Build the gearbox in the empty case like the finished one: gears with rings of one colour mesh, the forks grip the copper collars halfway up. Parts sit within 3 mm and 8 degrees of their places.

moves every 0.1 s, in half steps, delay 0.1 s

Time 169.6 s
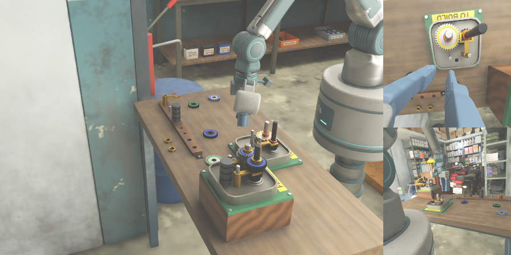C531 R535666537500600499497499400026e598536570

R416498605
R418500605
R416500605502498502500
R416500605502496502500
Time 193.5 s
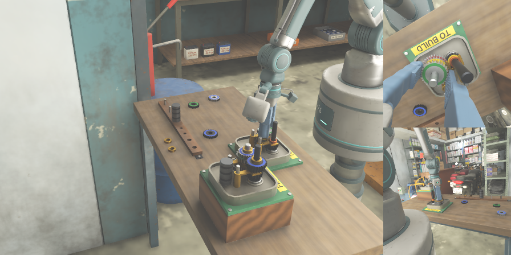C531 R558675531496600492459492409052e605532565

R502500502500500500505
hold
hold
hold
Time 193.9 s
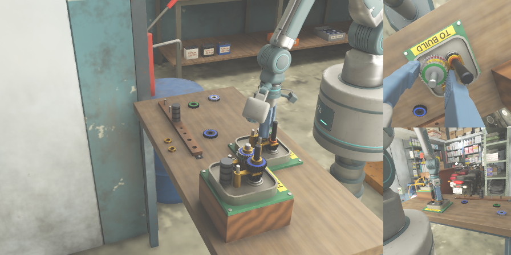C531 R558675530496600493459492409057e605532565

hold
R500496502
R500492500
R500480500
R500464500
R500438504
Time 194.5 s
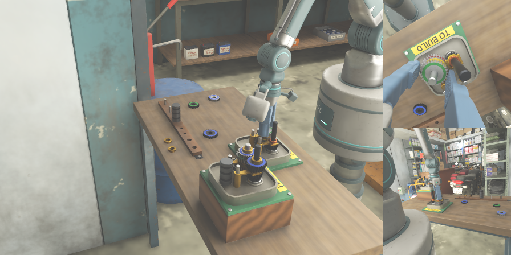C531 R558672530496600493459492409057e607531566

R494422512500502500496
R472434547500506500500
R445462584500512500500
R426486607500518500500
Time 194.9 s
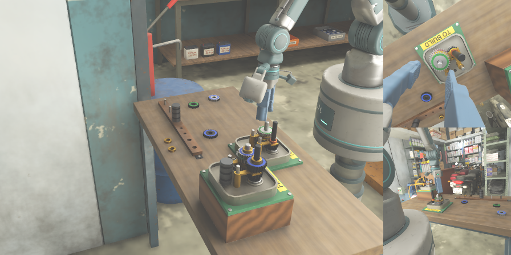C531 R552660538496600492456491411053e610526574

R424494611500524500500
R426498611502526500500
R426498613502528502500
R424498613502530502500
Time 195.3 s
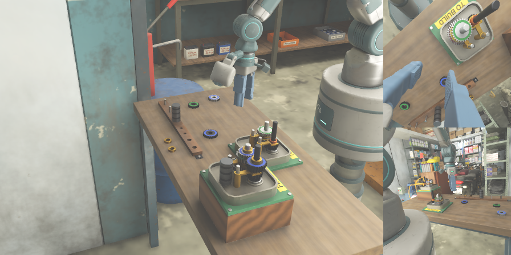C531 R536660560495600493441492420053e603528584

R424498613502532502500
R424498613502532500500
R424500611502532500500
R424500611500532502500
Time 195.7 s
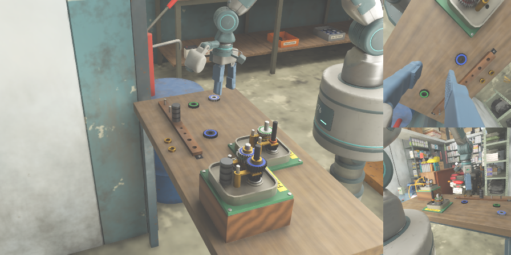C531 R519660582494600494424492435053e594533594

R426500611500532502500
R426500611502530502500
R428510607502526500500
R439546588502522502500
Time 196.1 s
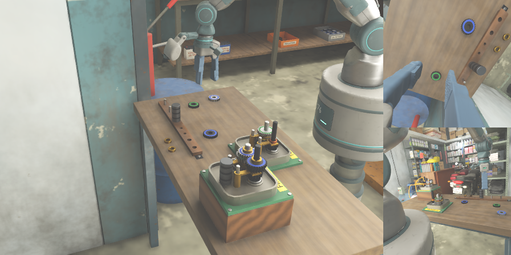C531 R503660604493600495412492452053e585541604

R454582568502520502500
R473604539502514502500
R487602518
R498578504
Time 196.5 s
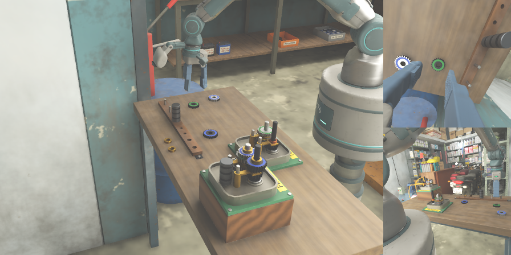C531 R496679614493600496408492462053e575554609

R502548498
R502520498
hold
R502498498
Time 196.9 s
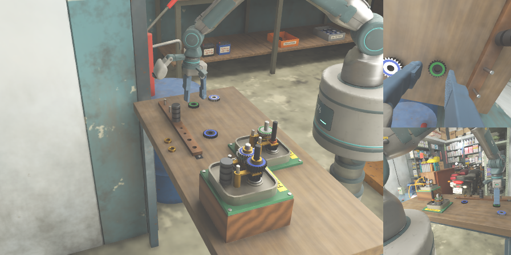C531 R496686614492600497408492461053e572558610

hold
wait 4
R502498496
hold
R502496496
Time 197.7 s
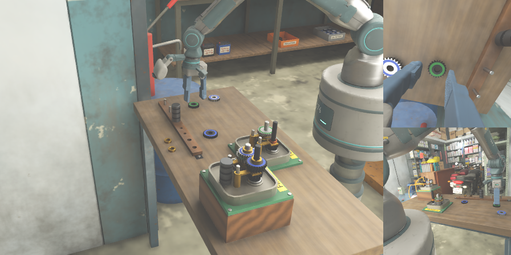C531 R496686614492600497408492461053e572558609

hold
hold
R504510500
R504524500
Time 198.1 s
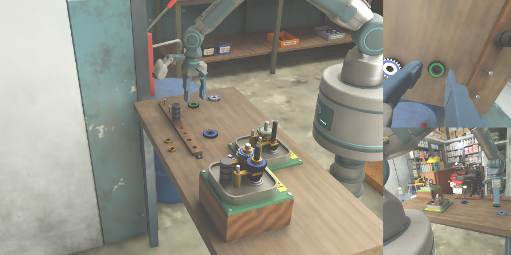C531 R496686614492600497408492461053e572558609

R506532500
R506528500500500500493
R504520500
R504512500
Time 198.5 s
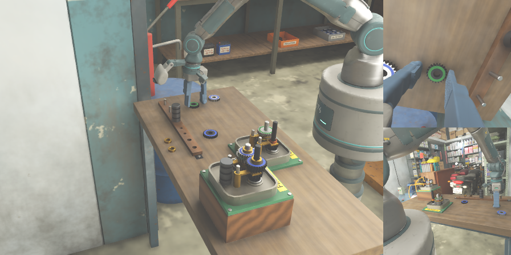C531 R496692614492600497408492461052e570562610

hold
hold
R502502500500500500486
hold
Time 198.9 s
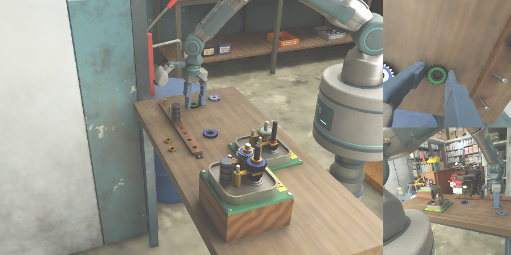C531 R497693614493600497408492461044e570562610

hold
R502500498
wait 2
R502486496
R506468492
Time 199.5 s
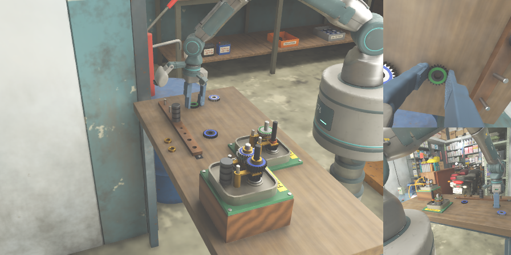C531 R497693614493600497408492461040e570562610

R519440473
R536424449
R555424420
R568436401
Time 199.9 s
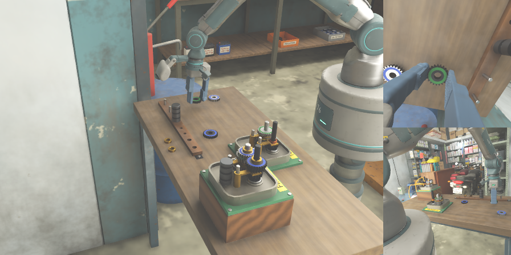C531 R501682607492600497408491461040e578550604

R574450391
R576456389
R578460387
R578460387
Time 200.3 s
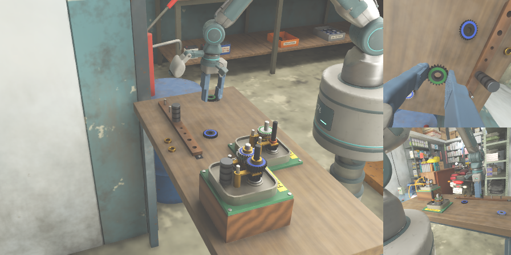C531 R519671583492600497408491461040e589537593

R578460387
R576460389
R576460389
R576460389
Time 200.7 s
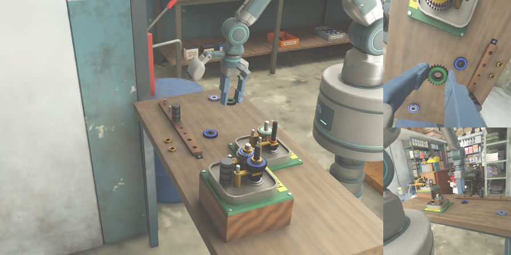C531 R533664564492600498408491461040e602529583

R578460387
R578460389498500498500
R572464395
R565470408
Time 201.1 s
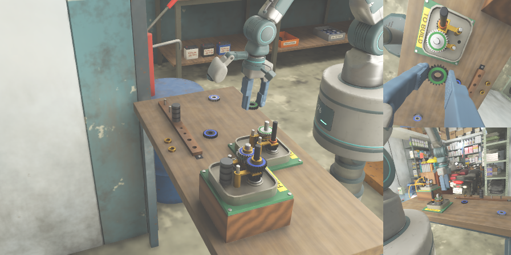C531 R549657542492600498408492461040e614524575

R548482432
R530494457
R513498480
hold
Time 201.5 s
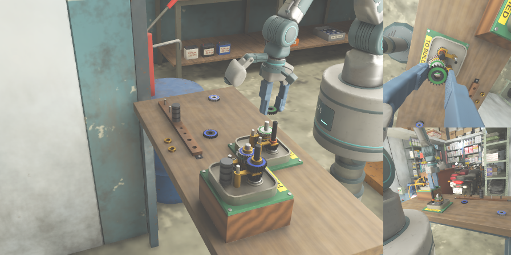C531 R557654530492600498408492461040e618523571

hold
hold
R502498502
hold
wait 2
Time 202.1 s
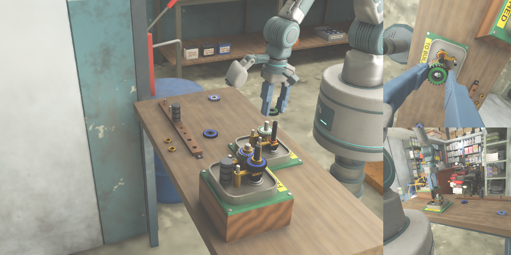C531 R557654529492600497408492461040e618523571

hold
hold
R502496506
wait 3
R504500496
R506504490
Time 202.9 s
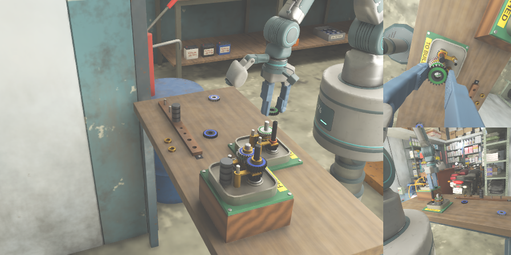C531 R558654530492600497408492461040e618523571

R509508480
R511510476
R511510478500500502500
R509506486
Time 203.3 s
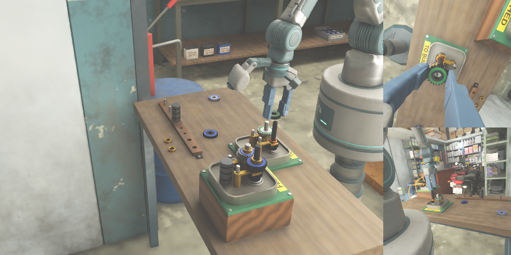C531 R559656525492600497408492461040e617524568

R506504494
R504504500
R502508502
R502512502
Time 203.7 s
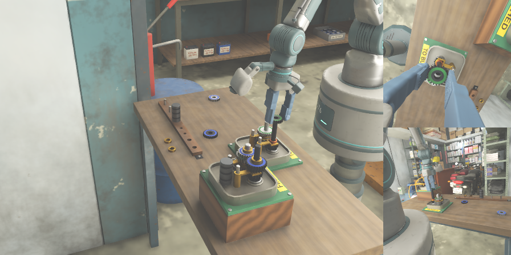C531 R560658524492600497408491461040e617525567

R502522502
R502534502
R502548502
R502556500
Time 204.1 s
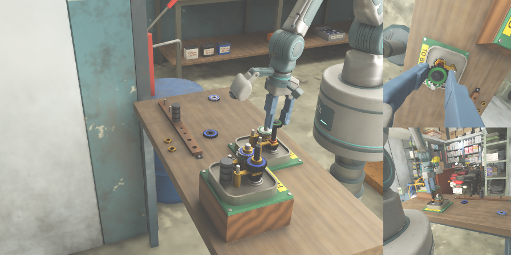C531 R560664524492600497408491461040e613528564

R502552500
R502540502
R502522504
R502510504
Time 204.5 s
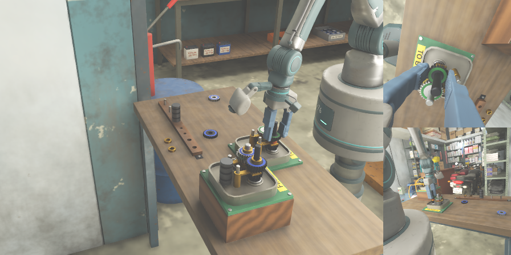C531 R560675523492600497408491461040e608533560

R502502502
R502500502500500500510
R502500502500500500506
hold
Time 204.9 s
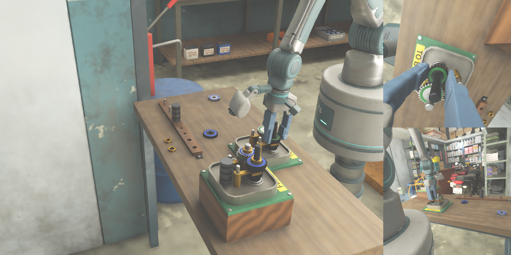C531 R560675523492600497408491461043e608533560

hold
hold
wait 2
R500496502
hold
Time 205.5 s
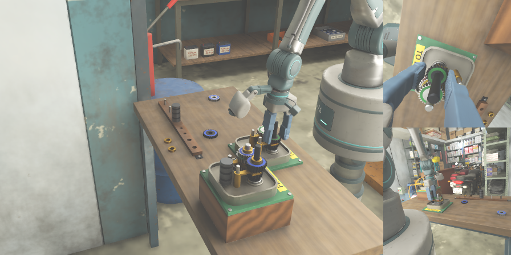C531 R560675523492600497408491461046e608533560

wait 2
R500496500
R500492500
R500482500
R502468502
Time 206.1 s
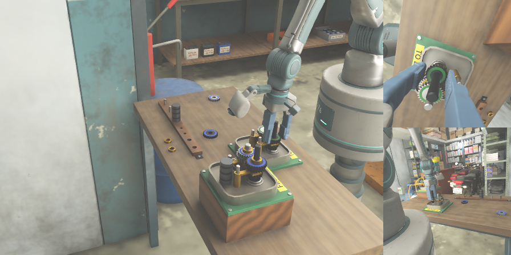C531 R560674523492600497408491461046e608533560

R502444502
R500424504
R488410512498498500500
R471414523500494500515
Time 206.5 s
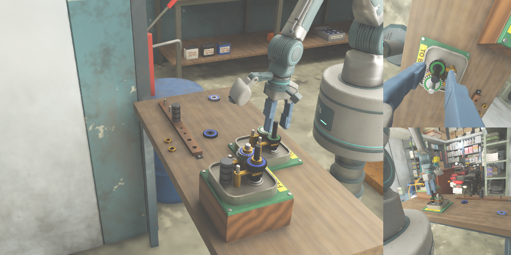C531 R559661524492600497408491461046e615526566

R440442544500482500500
R414474563500470500500
R399494574500460500500
R397498576502456500500
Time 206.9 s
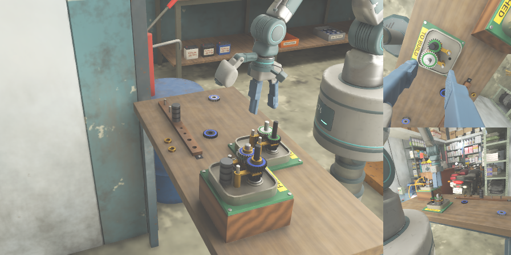C531 R543653534493600495417491445061e610526573

R401498576502452500500
R403502574500450500500
R410524567500452502500
R424556557502456502500
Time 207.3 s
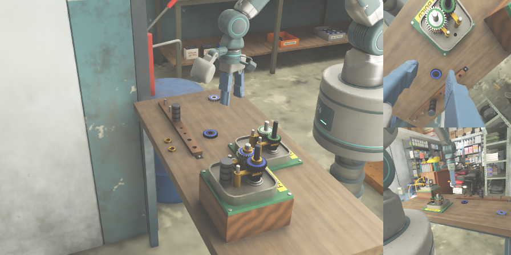C531 R522655548496600493441492420061e597533579

R447588540502462502500
R467608525500472502500
R486610513500484502500
R496596506
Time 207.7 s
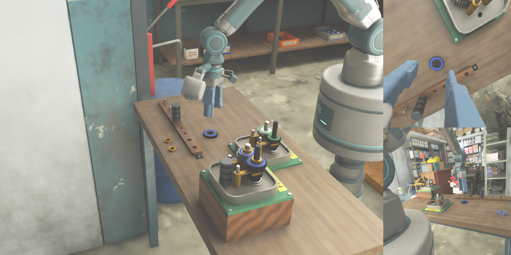C531 R514675554498600493459492409061e583546579

R500568502
R502542502
R502518500
hold
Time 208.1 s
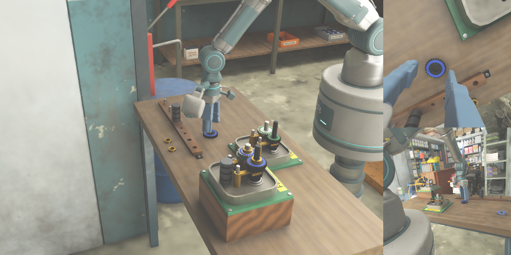C531 R514686554497600493459492409061e579552578

hold
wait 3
R502510502
R502522504
R504530506
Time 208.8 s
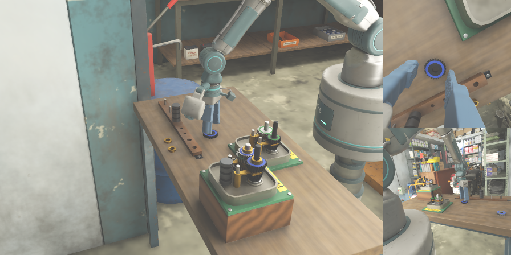C531 R514688554497600493459492409061e578554577

R504528504500500500493
R504520504
R502512502
hold
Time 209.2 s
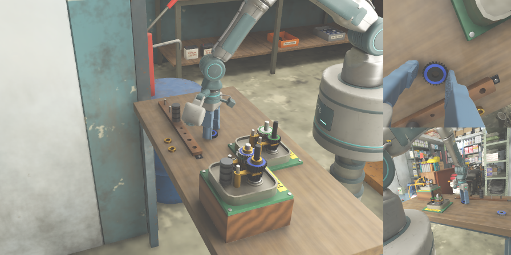C531 R514693555497600493459492409054e576556577

hold
hold
R502502502500500500490
R502502502500500500490
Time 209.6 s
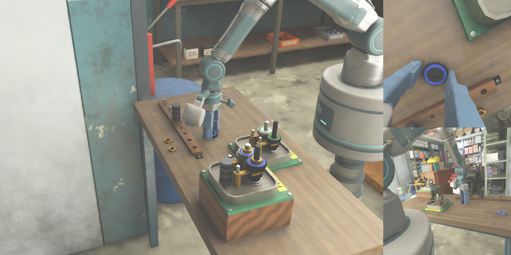C531 R514693555497600493459493409048e576557577

R500502498498500502492
hold
hold
R500502498500500500490
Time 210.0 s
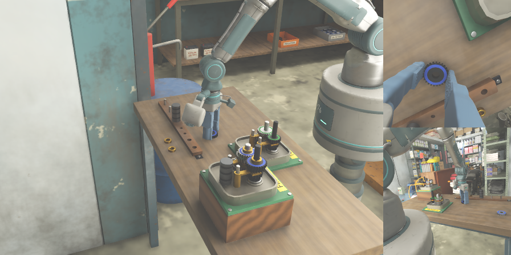C531 R514693555497600493459493409048e576557577

hold
hold
hold
R502488500
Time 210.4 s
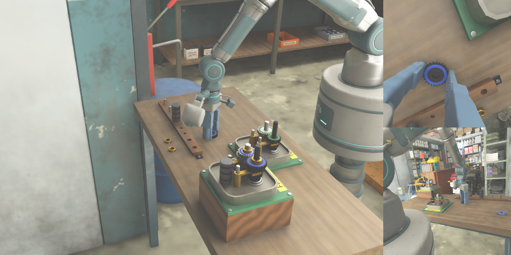C531 R514693555497600493459493409048e576557577

R506470498
R520442487
R537420475
R556410456
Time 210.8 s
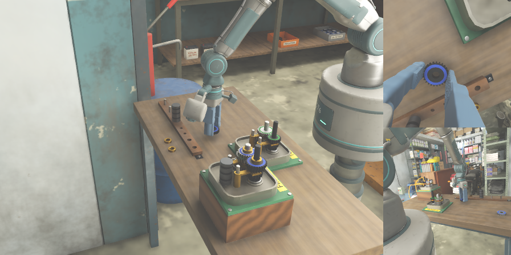C531 R517684552497600493459492409048e581549577

R572412443
R584422435
R590428431
R592432431
